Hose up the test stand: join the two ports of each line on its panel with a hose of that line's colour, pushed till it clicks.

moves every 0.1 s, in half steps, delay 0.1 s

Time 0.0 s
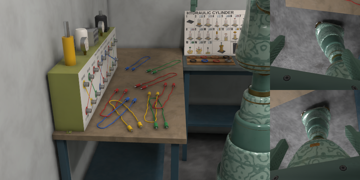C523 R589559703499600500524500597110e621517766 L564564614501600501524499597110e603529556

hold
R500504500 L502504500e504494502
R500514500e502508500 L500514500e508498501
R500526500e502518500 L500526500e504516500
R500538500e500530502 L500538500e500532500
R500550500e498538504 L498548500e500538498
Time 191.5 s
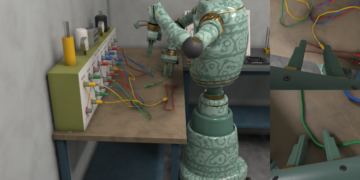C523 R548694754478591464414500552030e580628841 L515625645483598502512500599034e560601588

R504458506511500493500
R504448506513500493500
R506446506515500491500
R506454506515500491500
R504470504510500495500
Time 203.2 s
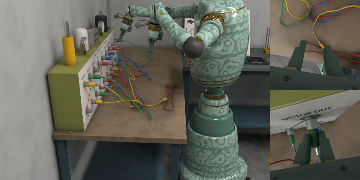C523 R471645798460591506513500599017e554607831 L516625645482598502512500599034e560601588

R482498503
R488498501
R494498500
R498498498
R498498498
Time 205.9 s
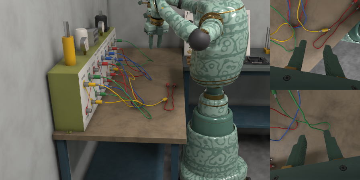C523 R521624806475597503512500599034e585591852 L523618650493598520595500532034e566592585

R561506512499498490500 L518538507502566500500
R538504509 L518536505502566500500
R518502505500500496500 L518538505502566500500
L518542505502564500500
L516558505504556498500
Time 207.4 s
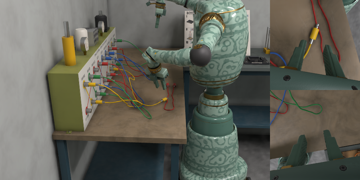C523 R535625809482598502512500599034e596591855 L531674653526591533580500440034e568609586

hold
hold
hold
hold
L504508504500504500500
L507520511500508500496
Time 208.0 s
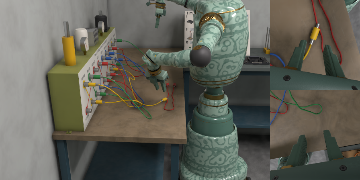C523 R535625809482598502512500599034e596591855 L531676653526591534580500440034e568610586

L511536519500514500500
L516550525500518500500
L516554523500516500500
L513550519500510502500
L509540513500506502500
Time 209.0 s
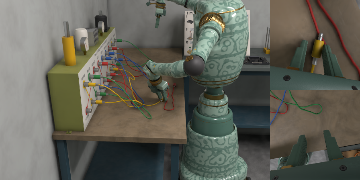C523 R535625809482598502512500599034e596591855 L534693662530591529570500428030e562623593

L493506508
L498510502
hold
L500502500
L500502500500500500471
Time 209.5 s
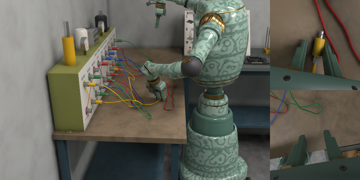C523 R535625809482598502512500599034e596591855 L532695664530591529570500428030e561625595

hold
hold
hold
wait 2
L500490500
L496476496
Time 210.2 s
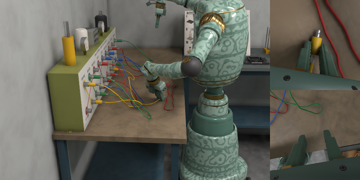C523 R535625809482598502512500599034e596591855 L532695664531591529570500428017e560625595

L493452491
L491430491
L488418497500496500500
L488414505500490498500
L488416531500480498500
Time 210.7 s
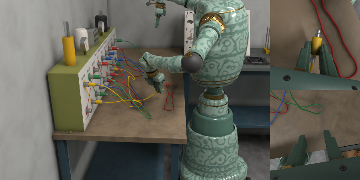C523 R535625809482598502512500599034e596591855 L530680663529591530571500429017e560618592

L486422557500468500500
L487428575502460500500
L486432583502456500500
L486434585502454498500
L486436585502452500500
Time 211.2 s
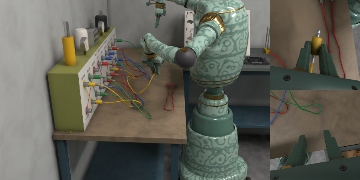C523 R535625809482598503512500599034e596591855 L526659678519591537589500454017e552614596

L486434585502452500500
L486434583502454500500
L487440577502458500500
L490448565502462500500
L493464546502472500500
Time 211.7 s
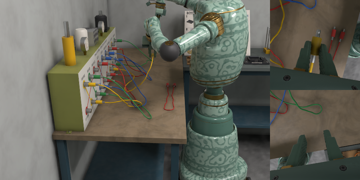C523 R535625809482598503512500599034e596591855 L522642701502591542600500495017e536609609

L496478528502484498500
L499488512
L502496502500498500500
hold
hold
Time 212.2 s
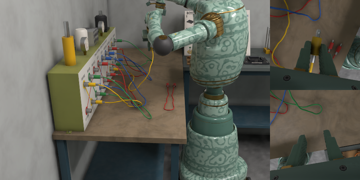C523 R535625809482598502512500599034e596591855 L521636709496591542600500510017e530605616

hold
B500500499
B500500490
B501499473
R502500502 B501499456
B501499444
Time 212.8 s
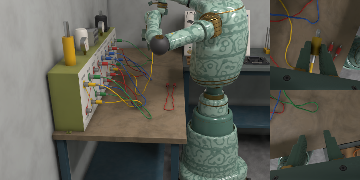C523 R540625813483598504517499598034e601591855 L521636714498591542600500504017e527605619

B501499440
B501499444
B501499454
B501499470
hold
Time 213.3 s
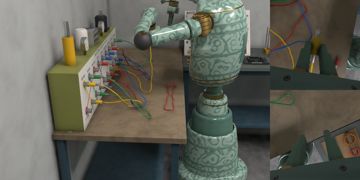C523 R561625828483598507537500593034e630591857 L522636734507591542599500484017e508605640

hold
hold
hold
hold
L498498506500494500500
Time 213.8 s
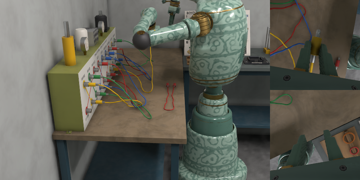C523 R561625828484598507537500593034e632591856 L522636735507591542599500484017e507605643

L491498513500486500500
L482498523500474500500
L472496532500464500500
L465494538502456500500
L461494539502450500500
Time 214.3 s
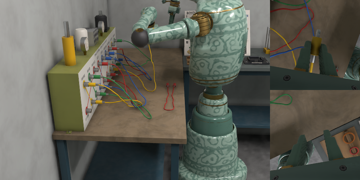C523 R561625828484598507537500593034e632591856 L517636741497591542600500507017e505603648

L461494541500448500500
L461494541500448500500
L461494541502448500500
L463494540502448500500
L461494539500448502500
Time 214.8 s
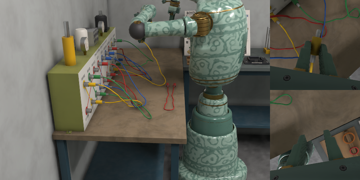C523 R561625828484598507537500593034e632591856 L506635753478591536584500554017e503596661

L461494539500448502500
L463494540500448500500
L463494540502448500500
L463494538502448500500
L463496538500448500500
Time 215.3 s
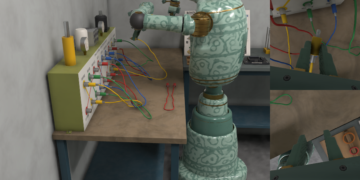C523 R561625828484598507537500593034e632591856 L495633764463591520548500588017e504588679

L457508537500452500500
L450520533502458500500
L448534523502472500500
L453544513500488502500
L466538506500496502500
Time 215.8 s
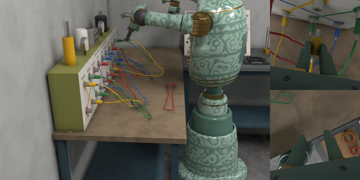C523 R561625828484598507537500593034e632591856 L483639772458591505513500599017e509587696

L480526503
L492512499
hold
L500500498
hold
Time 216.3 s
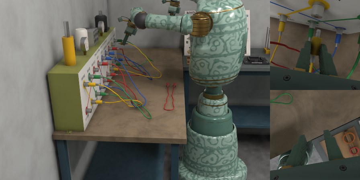C523 R561625828484598507537500593034e632591856 L479644773458590505512500599017e509591698

hold
L492500495
L485502491500500498500
L479504491
L478502495
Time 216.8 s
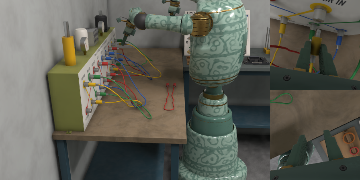C523 R561625828484598507537500593034e632591856 L476644772459591505512500599017e509592697

L480500499500498500500
L484498501
L486498501
L488498499
L490500499
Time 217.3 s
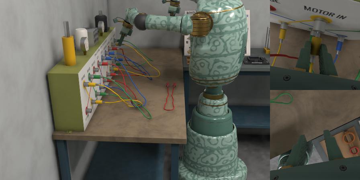C523 R562625828484598507537500593034e632591856 L472644772459591504511500599017e509593698

hold
hold
L486500499
L482500501
L480500501
L476500500
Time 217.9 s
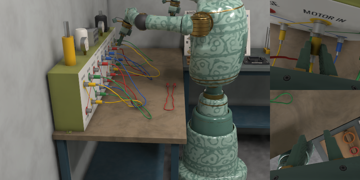C523 R562625828484598507537500593034e632591856 L471645772460591504511500599017e510593699

L472500502
L470500502
L470500502
L478500501
L482500501
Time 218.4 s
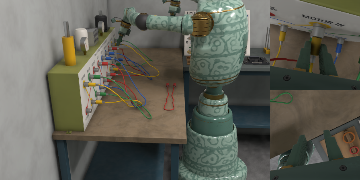C523 R562625828483598507537500593034e632591856 L470644772461592504511501599017e510594700

L490500499
L496500498
L502500498
hold
hold
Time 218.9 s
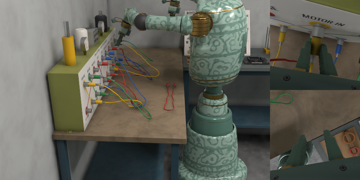C523 R561625828484598507537500593034e632591856 L469645772459591504511500599017e509593699

hold
L502498498500500500517
hold
hold
hold
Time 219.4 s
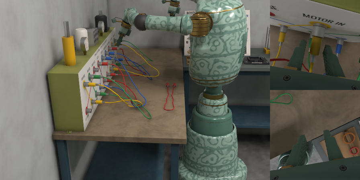C523 R561625828484598507537500593034e632591856 L470645772459591505511500599034e509593699

L504494500
L508484499
L514468497
L522450495
L524446498
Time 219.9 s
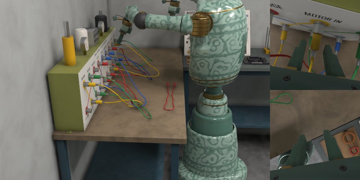C523 R561625828484598507537500593034e632591856 L472640771459591504511500599034e509591698

L520460497
L512478499
hold
hold
hold
hold
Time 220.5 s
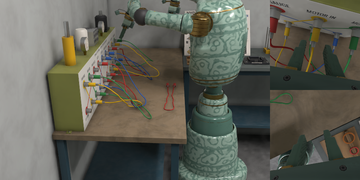C523 R561625828484598507537500593034e632591856 L475632771459591505511500599034e509586697

B497506506
B492515515
B487524525
B482532534
L500496494 B479538540
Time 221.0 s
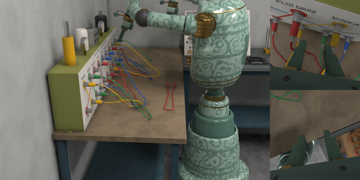C523 R556625817483598506532500595034e627591850 L474632755459591502506501600034e511586686

B477541543
B477541543
B479538540
B482533534
B486526526
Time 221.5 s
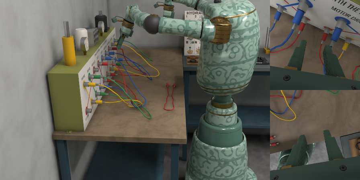C523 R546625781483598504517499599034e610591826 L474632706459591496490500599034e521586645

B492516517
hold
hold
hold
hold
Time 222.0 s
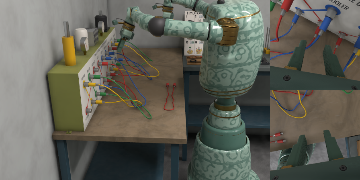C523 R543625772483598503513500599034e605591817 L475632695459591494486500599034e526586631

hold
hold
hold
hold
hold
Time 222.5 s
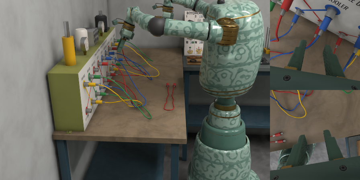C523 R544625772482598503513500599034e605591817 L475632695459591494486500599034e526586632

L504500498
L514506501500508500500
L526512504500516500500
L544524507500530500500
L561538512500546500500
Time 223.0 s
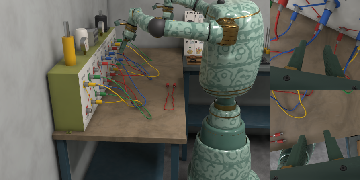C523 R544625772482598503513500599034e605591817 L479634696459591498495500600034e526586629

L577548513500556500500
L585552516500562500500
L589554516500564500500
L591556516500564500500
L591556514500564498500
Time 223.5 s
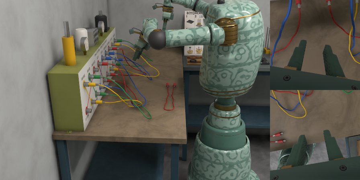C523 R544625772482598502513500599034e605591817 L501648699463591520549500587034e525598617

L593556514500566498500
L593554514500566500500
L591554514500564500500
L591556512500564500500
L592554510500564500500
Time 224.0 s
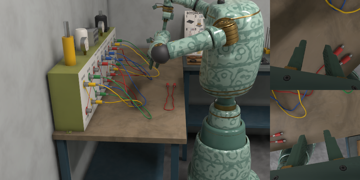C523 R544625772482598503513500599034e605591817 L526664703482591538591500543034e528613610

L586548510500558500500
L574542509500550500500
L554530506500536500500
L532518502500522498500
L514508499500510498500
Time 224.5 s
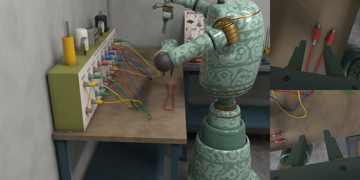C523 R544625772482598503513500599034e605591817 L545675705500591542600500498034e531623611

L504502498500504500500
hold
hold
L500510506
L499524512
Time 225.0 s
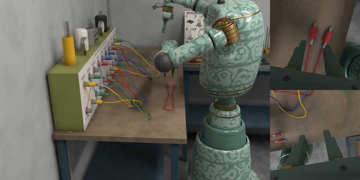C523 R544625772482598503513500599034e605591817 L546677706502591542600500495034e531624611

L499542522
L496558528500502500500
L496562526
L499556520
L501542514
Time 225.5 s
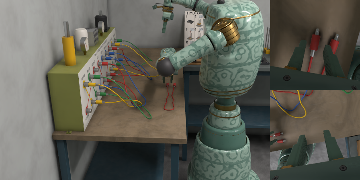C523 R544625772482598503513500599034e605591817 L545690712503591542600499494034e534631616

L501528508
L500514502
L500504500
hold
L500502500500500500466
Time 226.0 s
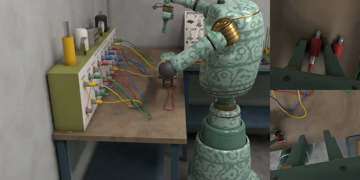C523 R544625772482598503513500599034e605591817 L545695713503591542600500494034e536635618

hold
hold
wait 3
L498490498
L498476494
L501452490
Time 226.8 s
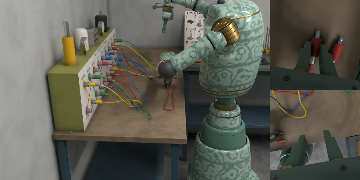C523 R544625772482598503513500599034e605591817 L545694713503591542600500494017e536635618

L499432484
L493420480500498500500
L485416479500492500500
L468420472500482500500
L450424467500474500500
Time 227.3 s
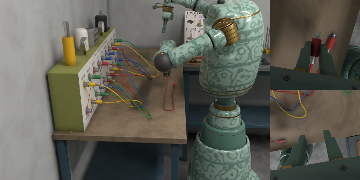C523 R544625772482598503513500599034e605591817 L542674708500590543600500499017e531624614

L434432464498466500500
L424438461498460498500
L421440459500458500500
L419440456500458500500
L421444453500456500500e502462468
